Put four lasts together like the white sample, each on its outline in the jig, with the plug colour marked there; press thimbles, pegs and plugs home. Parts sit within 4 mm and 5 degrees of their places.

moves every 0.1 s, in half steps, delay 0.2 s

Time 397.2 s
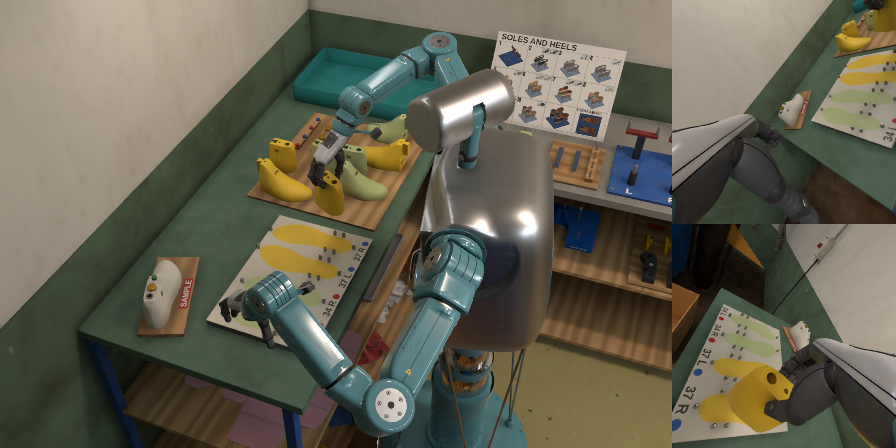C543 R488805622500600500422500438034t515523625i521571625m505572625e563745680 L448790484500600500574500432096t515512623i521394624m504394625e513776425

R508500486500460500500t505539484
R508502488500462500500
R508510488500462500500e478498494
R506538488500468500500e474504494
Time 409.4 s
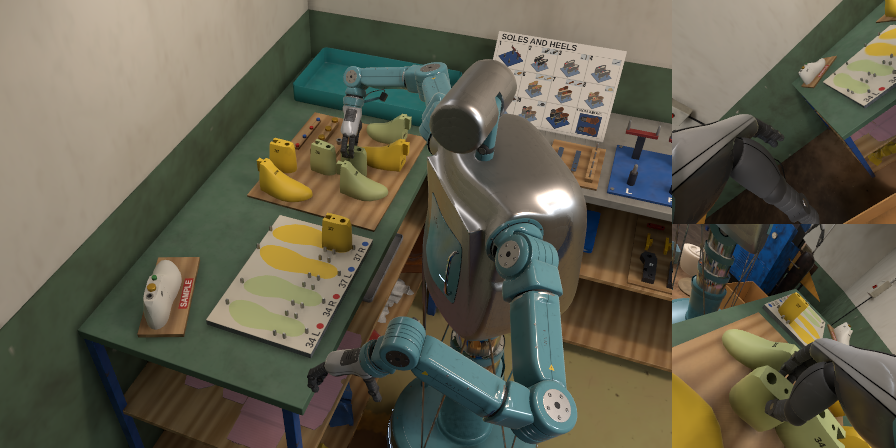C543 R504840702501600500466501406032t515524624i521570625m504571625e561770686 L497790446500600500596500471096t515512623i521394624m504394625e582775422

R498420498
R498398498
R498388496
R498392488
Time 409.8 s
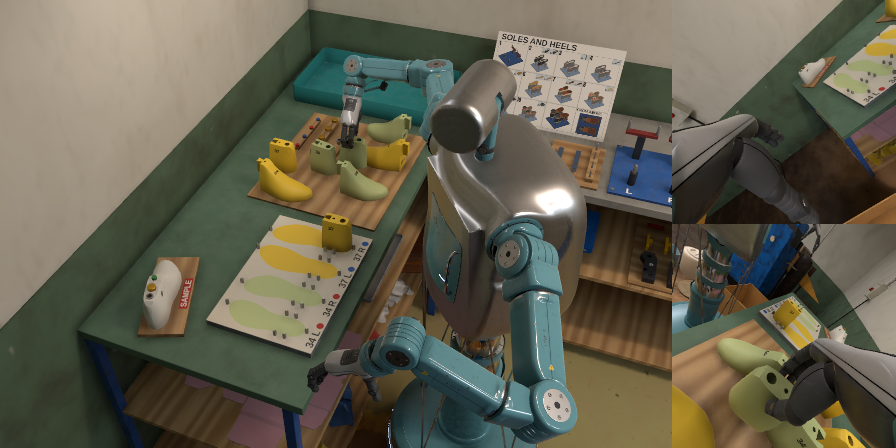C543 R504827702500600501466501406032t515524624i521570625m504571625e564768686 L497790446500600500596500471096t515512623i521394624m504394625e582775422

R490416456e514494500
R480442424e516504498
R474470402e520508496
R473490392498502500500e512504498
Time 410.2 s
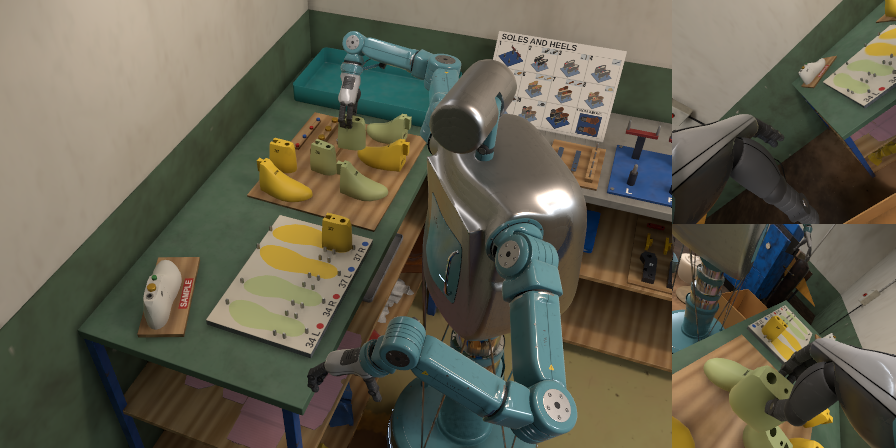C543 R502807696501600501466501406032t515524624i521570625m504571625e567764687 L497790446500600500596500471096t515512623i521394624m504394625e582775422

R473500388e508506498
R473500388e496504500
R473500388
R471500388498502500500
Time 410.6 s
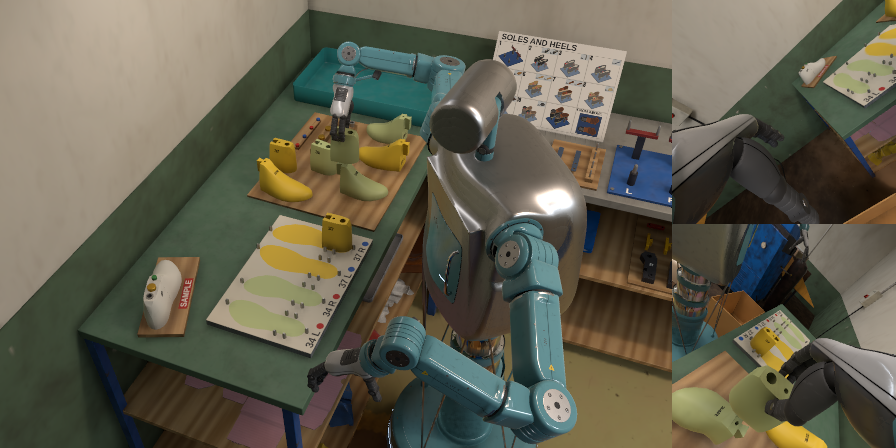C543 R497805674501600501465501406032t515524624i521570625m504571625e570766686 L497790446500600500596500471096t515512623i521394624m504394625e582775422

R473502386
R473502386
R471500386498502502500
R471500386e438490500
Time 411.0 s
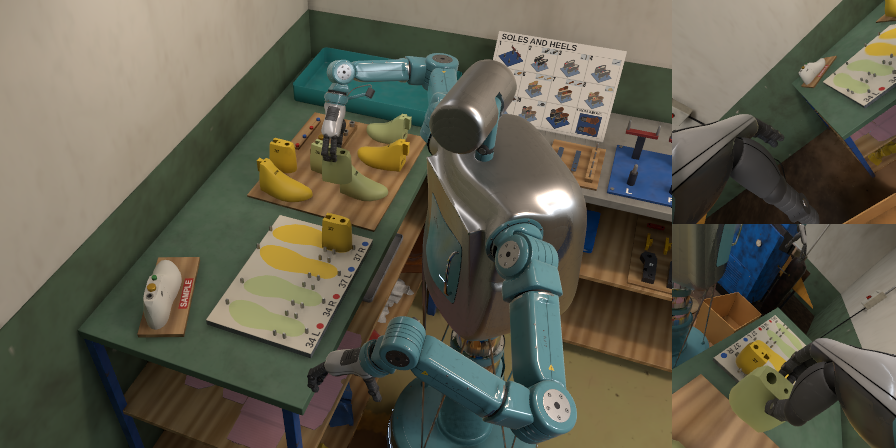C543 R491805650501600501465502406032t515524624i521570625m504571625e565764687 L497790446500600500596500471096t515512623i521394624m504394625e581775422

R471500388
R471498388
R473500386498502500500
R473500386t504539484m501486495
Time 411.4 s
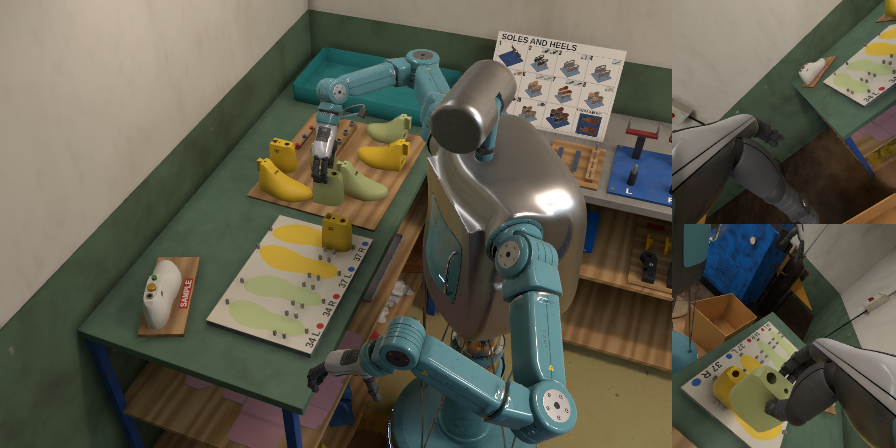C543 R485805629501600501464502407032t515524624i521570625m504571625e552761687 L497790446500600500596500471096t515512623i521394624m504394625e581775422

R471500386
R471500386
R471500388e394470448
R471500388500502500500
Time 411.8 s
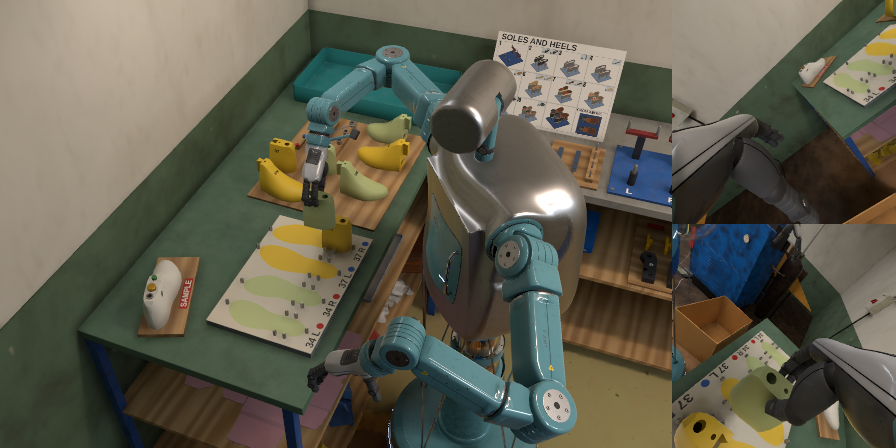C543 R479805602501600501463502407032t515524624i522570625m504571625e532755683 L497790446500600500596500471096t515512623i521394624m504394625e581775422

R471502388
R473510390
R476538408498502502500
R482570434
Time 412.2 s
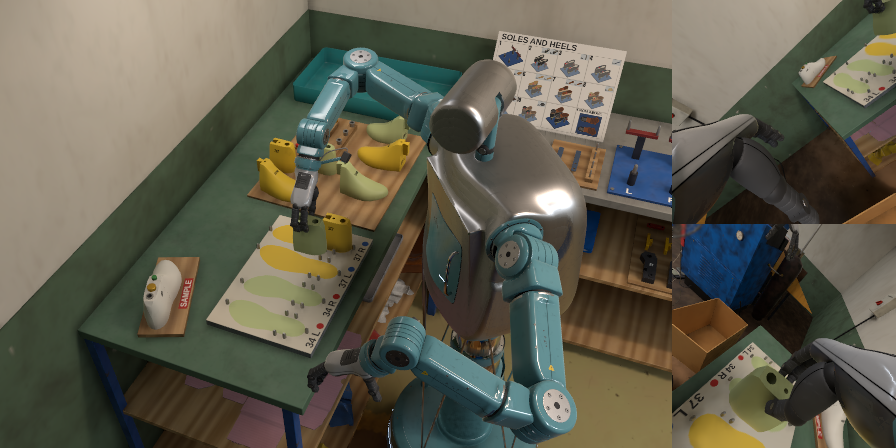C543 R473806579502600502462502407032t515524624i522570625m504571625e510750669 L497790446500600500596500471096t515512623i521394624m504394625e581775422

R490592464e466530460
R494596488
R498580500
R500554502
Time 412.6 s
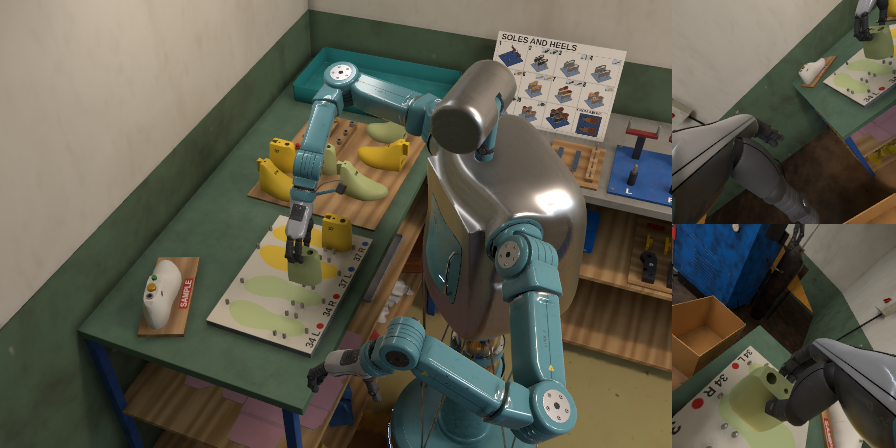C543 R470820567501600501461502408032t515524624i522570625m504571625e498753656 L497790446500600500596500471096t515512623i521394624m504394625e581775422

R500526500
hold
R498500500
hold
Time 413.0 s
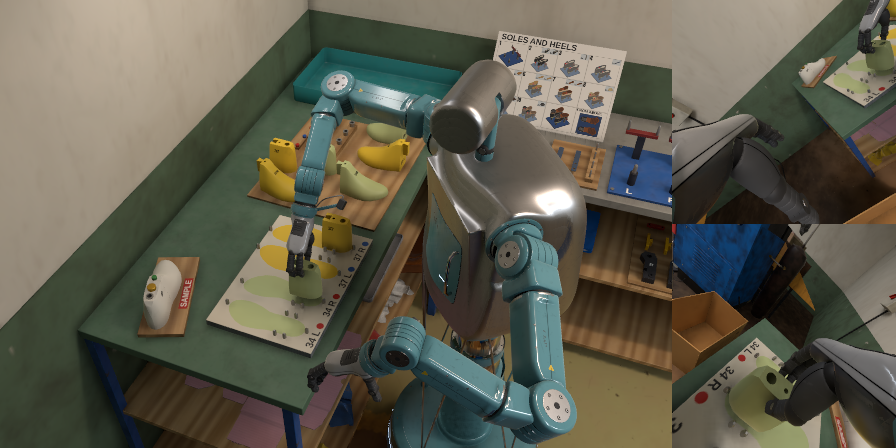C543 R470830567501600501461501408032t515524624i522570625m504571625e497758655 L497790446500600500596500471096t515512623i521394624m504394625e581775422

hold
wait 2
R500510500
R500522502498500500500
R500526502
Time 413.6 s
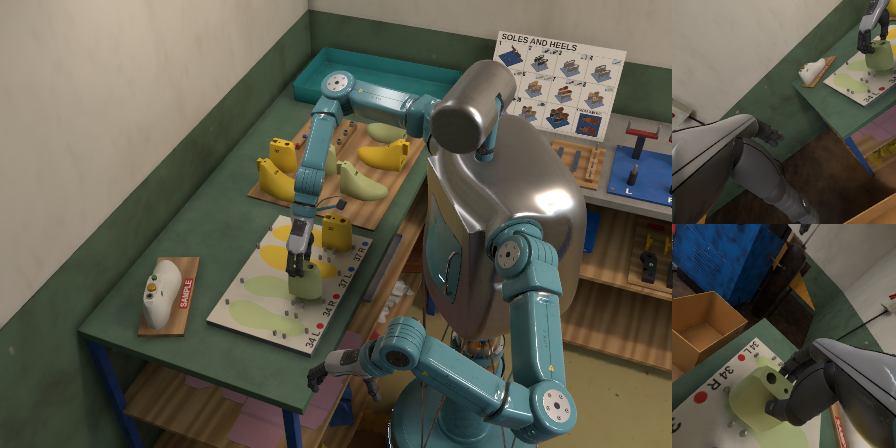C543 R470830567501600501461501408032t515524624i522570625m504571625e496758655 L497790446500600500596500471096t515512623i521394624m504394625e581775422

R500522500
R500518498
R500512500
hold
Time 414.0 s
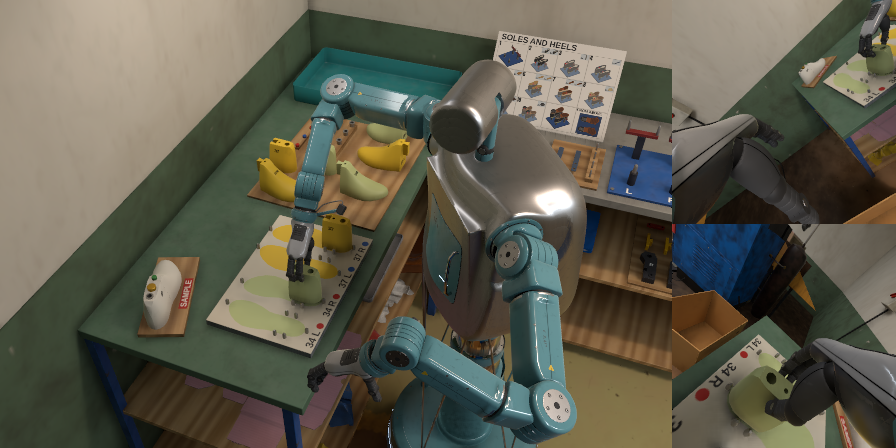C543 R470835567501600500461500408032t515524624i522570625m504571625e496761654 L497790446500600500596500471096t515512623i521394624m504394625e581775422

hold
R500502500t503531490i499479494m501489497
Rt501511498i499493499m500496499
Rt500499500i500501500m500501500
Rt500499500i500501500
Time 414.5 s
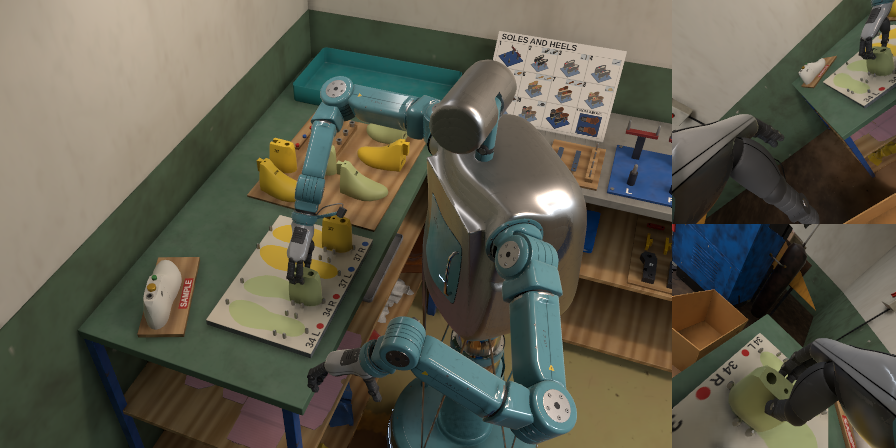C543 R470837567501600500461500408032t515523625i522570626m505571625e496762654 L497790446500600500596500471096t515512623i521394624m504394625e581775422

Rt500499500i500502500m500502500
Rt500499500i500502500m500502500
Rt500495500i500505500m500505500
hold
Rt500498500i500502500m500502500
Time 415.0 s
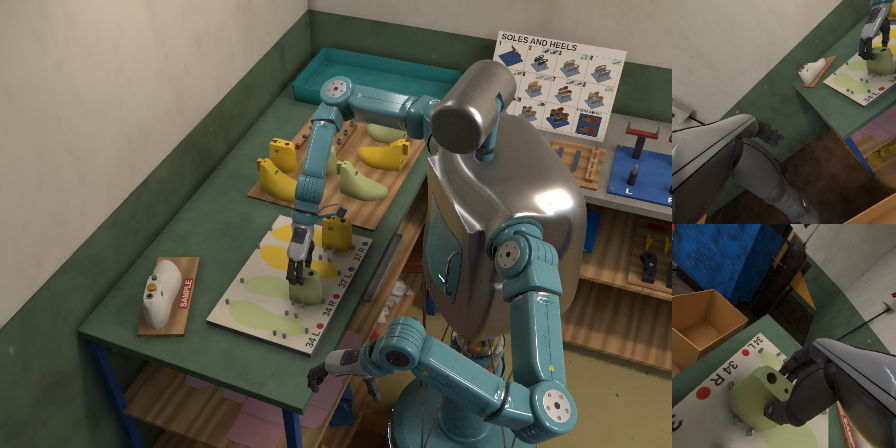C543 R470837567501600500461500408038t515520625i521573626m504574625e496762654 L497790446500600500596500471096t515512623i521394624m504394625e581775422

Rt500501500i500498500m500499500
Rm500498500
Rm500498500
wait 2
R500478500
R500452500
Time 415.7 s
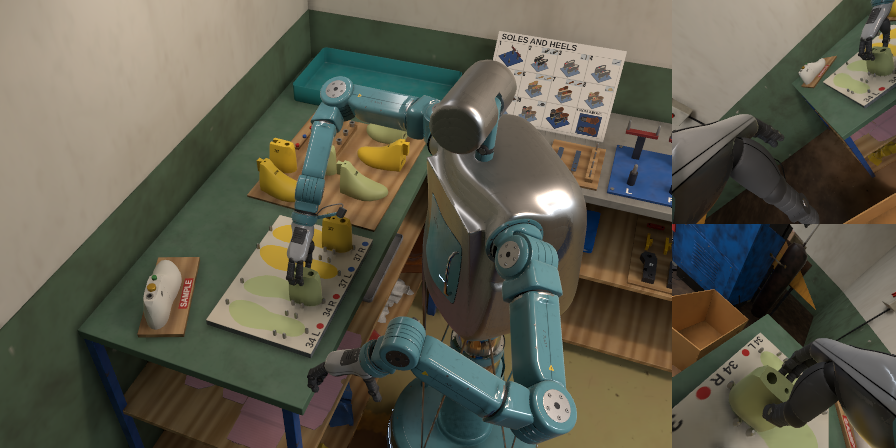C543 R470837567501600500461500408042t515518625i521575626m504575625e496762654 L497790446500600500596500471096t515512623i521394624m504394625e581775422

R498426502500502500500e506460510
R494412506500504500500t500498500i500503500m500502500e510450516
R476426524500514500500t500493500i500508500m500508500
R458456546500526500500t500487500i500513500m500513500
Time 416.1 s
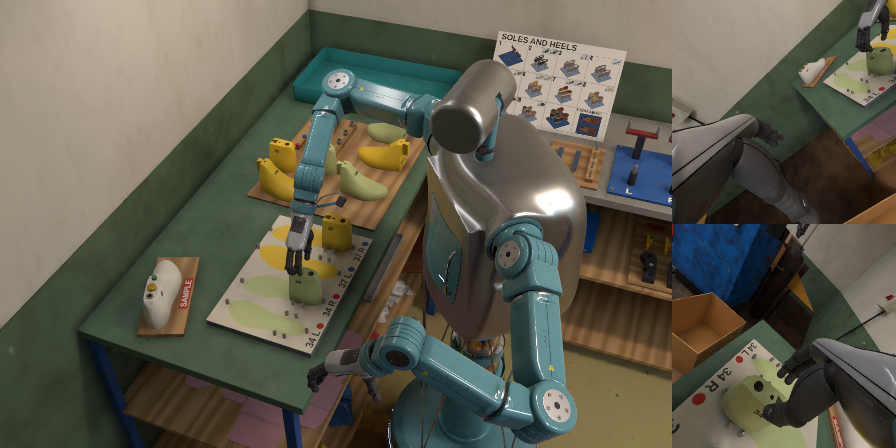C543 R469826567501600500461500408042t515518625i521575626m504575625e497758656 L497790446500600500596500471096t515512623i521394624m504394625e581775422

R442480562500534500500t500484500i500516500m500516500
R436494566500536500500t500486500i500513500m500513500
R434498566502538500500
R434500568502538500500
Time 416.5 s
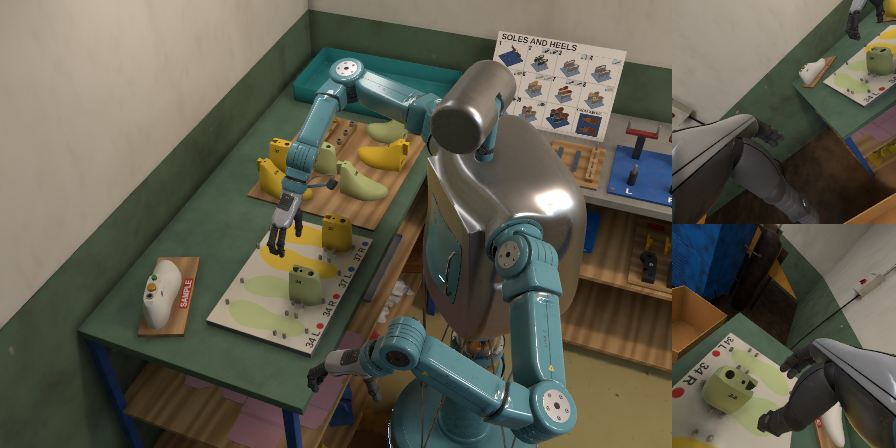C543 R460817577501600499444500417072t515504625i522591626m504590626e501753661 L497790446500600500596500471096t515512623i521394624m504394625e581775422

R436500568500538500500
R440502566500538500500e510496510
R446500564500538500500
R450500562502538502500
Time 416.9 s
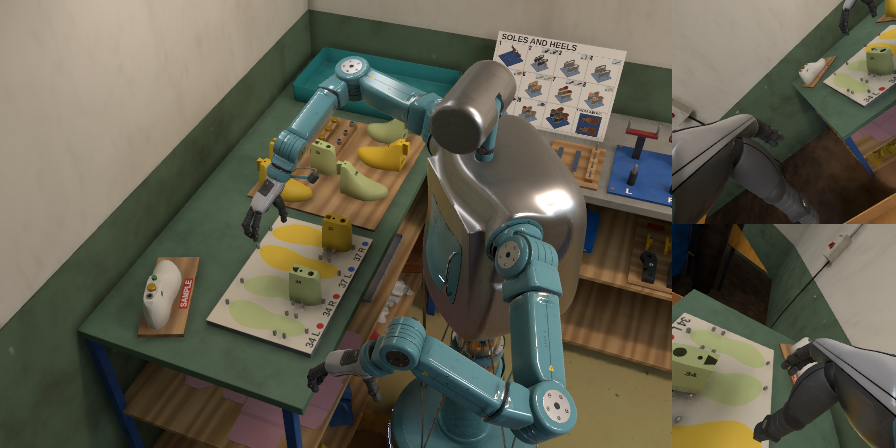C543 R448817590501600500425501434083t515498625i522595626m504595626e505754665 L497790446500600500596500471096t515512623i521394624m504394625e581775422

R454500560502538502500
R458500558502538502500
R462500556500538500500
R468500556500538500500
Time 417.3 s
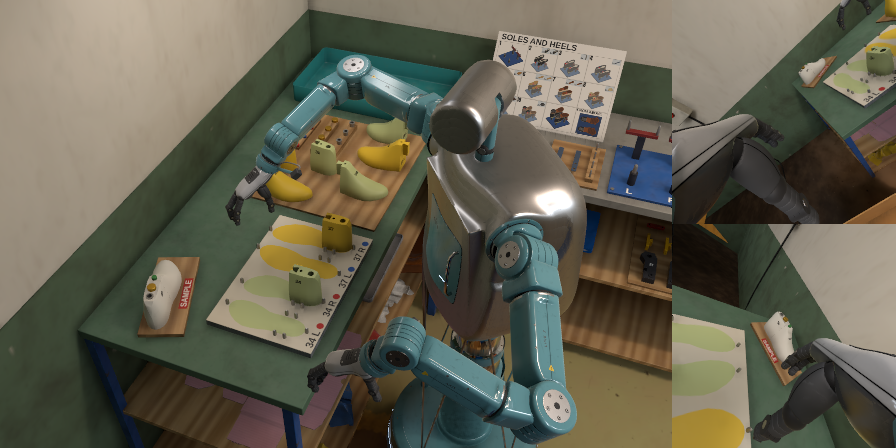C543 R437817603501600500410501457083t515498625i522595626m504595626e506753666 L497790446500600500596500471096t515512623i521394624m504394625e581775422

R474500554500538500500
R478500552502538502500
R482500550502538502500e498494498
R486500548500538500500
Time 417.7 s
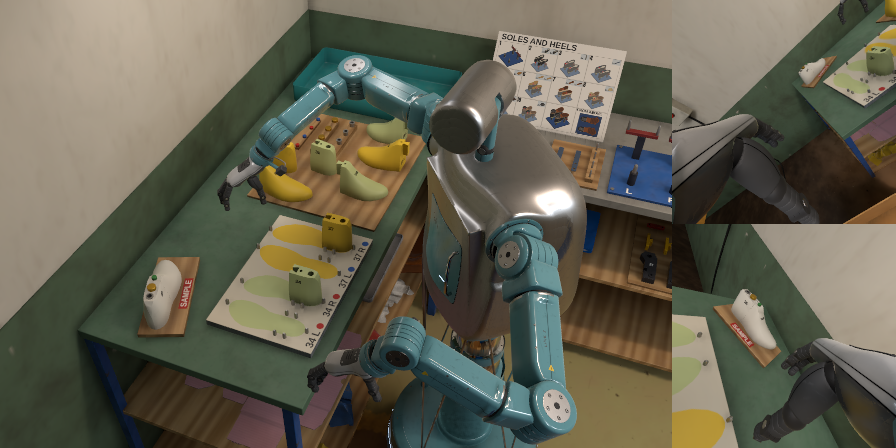C543 R429817616501600499401501488083t515498625i522595626m504595626e507754667 L497790446500600500596500471096t515512623i521394624m504394625e581775422

R492498546500538500500
R496500544502538500500
R500500542502538500500
R506502540500538500500
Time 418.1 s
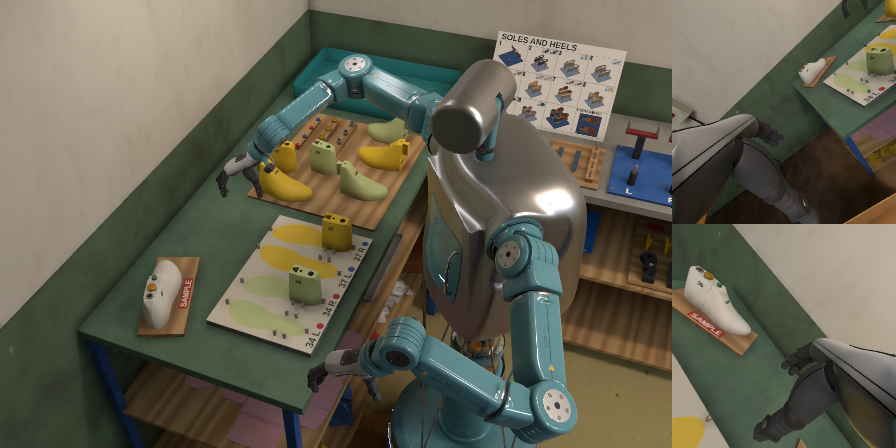C543 R427817625500600499401501513083t515498625i522595626m504595626e507753667 L497790446500600500596500471096t515512623i521394624m504394625e582775422

R510502540500538500500
R514500538500536500500
R514498536502536500500
R514500536502538500500
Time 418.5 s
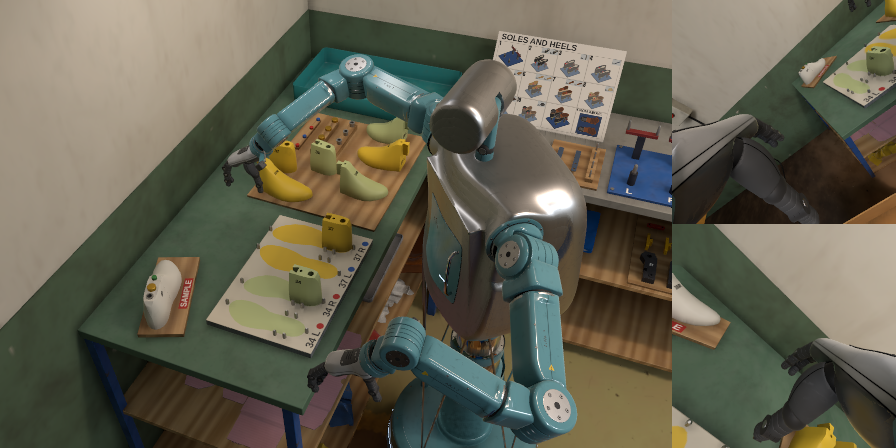C543 R428817635500600499410500543083t515498625i522595626m504595626e508754668 L497790446500600500596500471096t515512623i521394624m504394625e582775422

R514500538500538500500
R514500538500538500500
R514500538500538500500e500494500
R514500538502538498500e496492496
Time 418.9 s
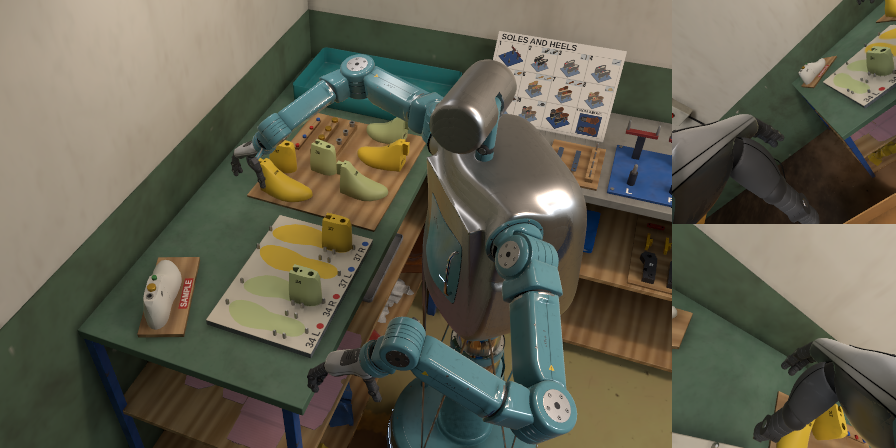C543 R430817642500600499423500563083t515498625i522595626m504595626e509754669 L497790446500600500596500471096t515512623i521394624m504394625e582775422

R514500538502538498500
R514500536500538500500
R514502538500538500500
R514500538500538500500
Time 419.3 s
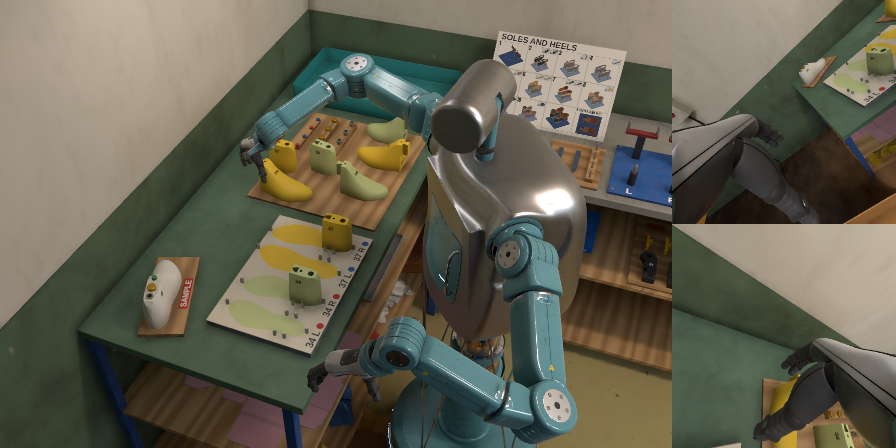C543 R434817651500600500447500584083t515498625i522595626m504595626e509754668 L497790446500600500596500471096t515512623i521394624m504394625e582775422

R514500536500538500500
R514500538500538500500
R514500538502538498500
R514500538502538498500
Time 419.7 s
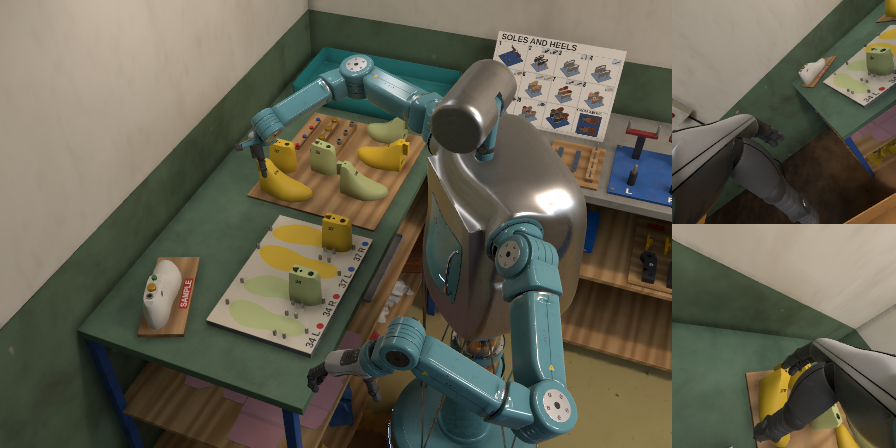C543 R437817659500600499469501595083t515498625i522595626m504595626e508754668 L497790446500600500596500471096t515512623i521394624m504394625e582775422

R514500536500538500500
R516500538500538500500
R516500538500538500500e496496496
R514500538500536500500
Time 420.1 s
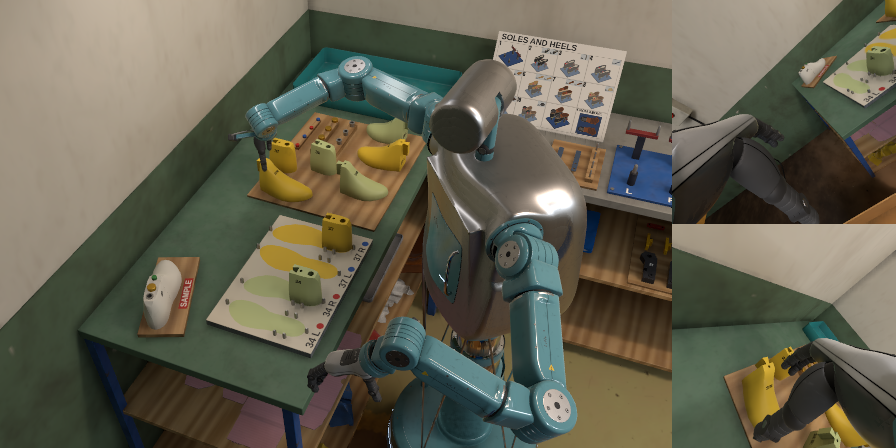C543 R440817668500600499500501600083t515498625i522595626m504595626e507755667 L497790446500600500596500471096t515512623i521394624m504394625e582775422

R512500538502536500500
R514502538502538500500
R514514536500536500500
R514528532500534500500
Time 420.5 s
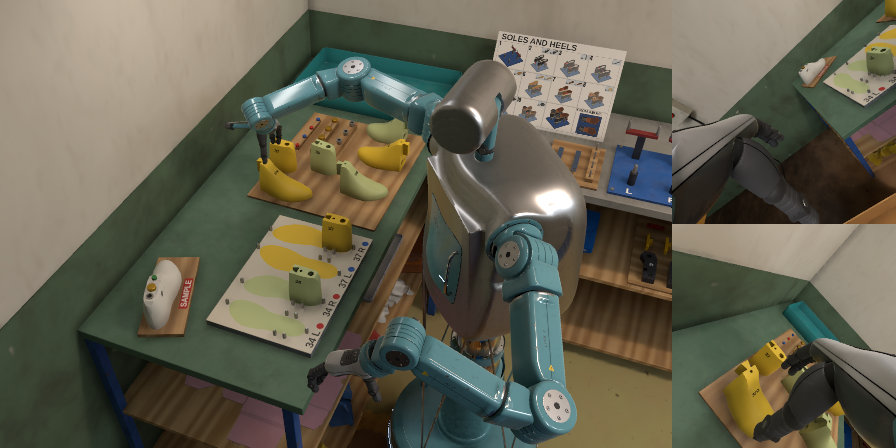C543 R443817675500600500524500597083t515498625i522595626m504595626e506755666 L497790446500600500596500471096t515512623i521394624m504394625e581775422

R510548524500524500500
R504558516500514500500
R502554508500508500500
R500540502
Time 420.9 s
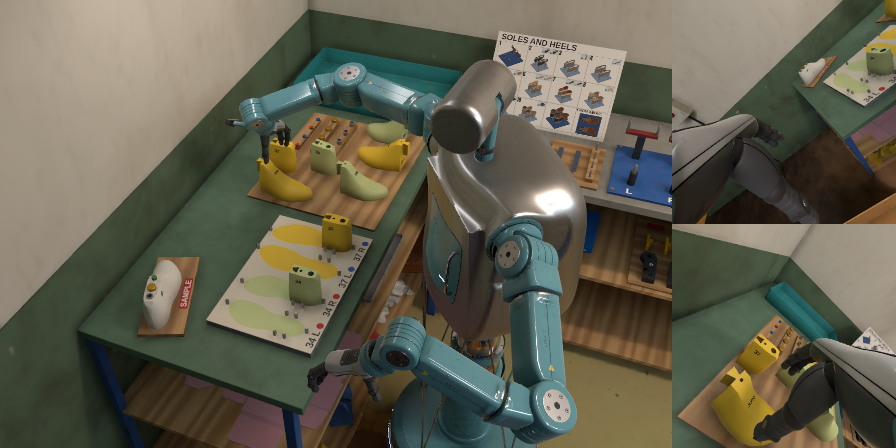C543 R445825682500600500547501588083t515498625i522595626m504595626e504758664 L497790446500600500596500471096t515512623i521394624m504394625e581775422

R500522500
hold
hold
hold
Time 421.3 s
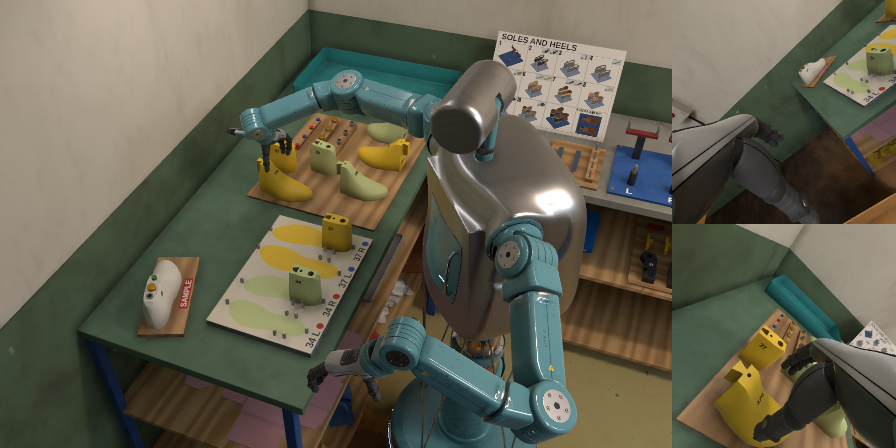C543 R446832682500600499550501587083t515498625i522595626m504595626e503762662 L497790446500600500596500471096t515512623i521394624m504394625e581775422

hold
R500520500
R500544502502500500500
R500562502
R500570500e480530474
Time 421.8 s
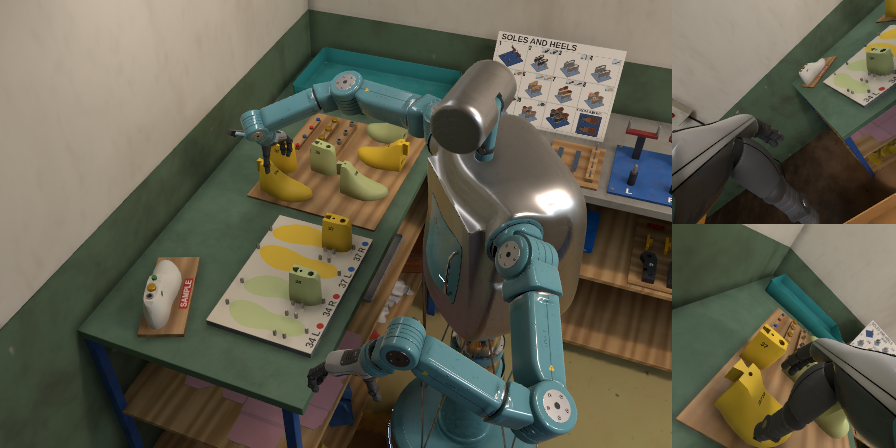C543 R446835683500600500550500587083t515498625i522595626m504595626e502763662 L497790446500600500596500471096t515512623i521394624m504394625e581775422

R500570500
R500562500500500500500
R500548500
R500532500
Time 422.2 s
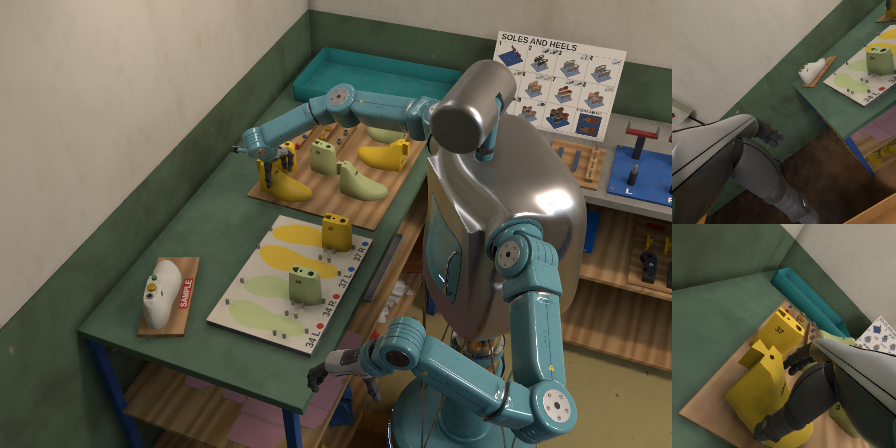C543 R446849683500600500550500587083t515498625i522595626m504595626e499769657 L497790446500600500596500471096t515512623i521394624m504394625e581775422

R500514498
hold
R500500500
Ri500499500m500498500
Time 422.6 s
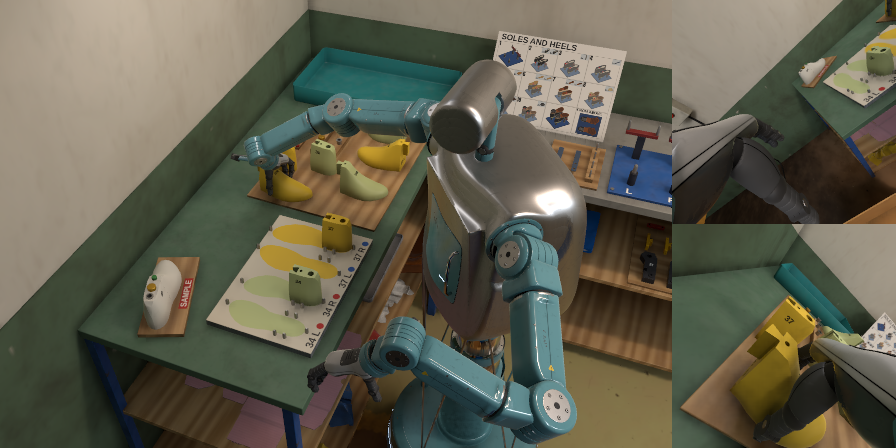C543 R446855683500600500550500587083t515498625i522595626m504595626e498774653 L497790446500600500596500471096t515512623i521394624m504394625e581775422

Rt500506500i500494500m500492500
Rt500510500i500490500m500488500
Rt500509500i500490500m500488500
Rt500496500i500491500m500500499
Rt500499500i500502500m500500499
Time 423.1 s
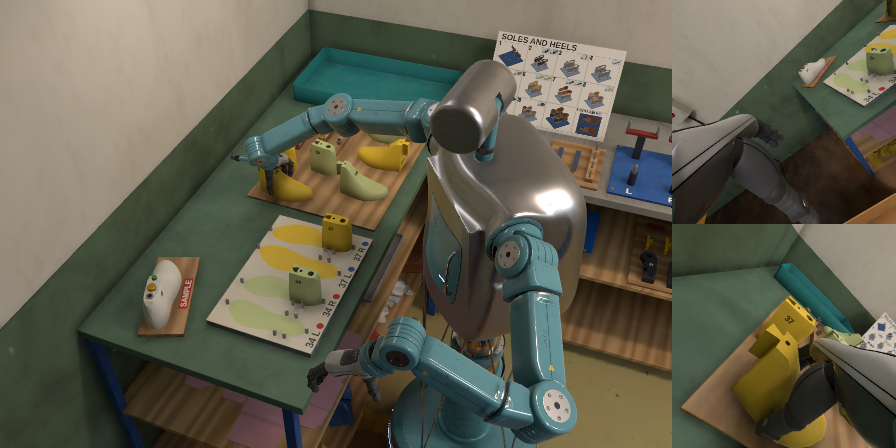C543 R446855683500600500550500587071t515502625i522587626m504588626e498774653 L497790446500600500596500471096t515512623i521394624m504394625e581775422

Rt501516500i499496499m500495499
Rt502533498i499485498m500489499
Rt502542494i499477497m500485498
Rt502539494m500484498
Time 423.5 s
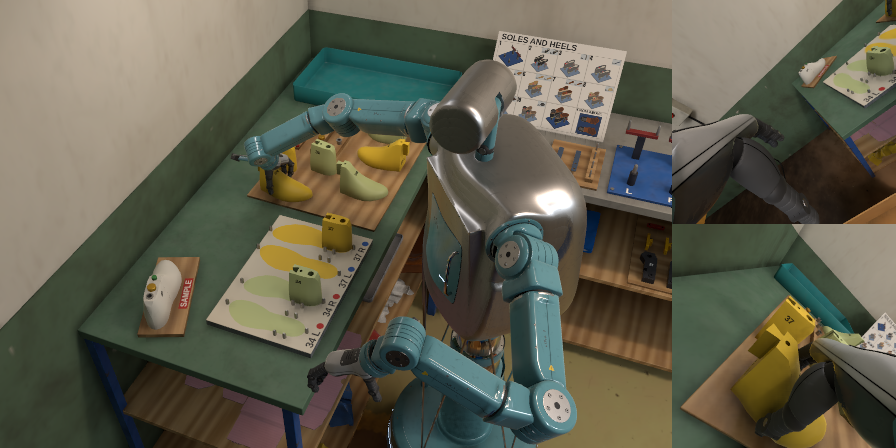C543 R446855683500600500550500587068t515503625i521584626m504588625e498774653 L497790446500600500596500471096t515512623i521394624m504394625e581775422

Rt502540493i499475496m500482497
hold
hold
R500478500
R500452500
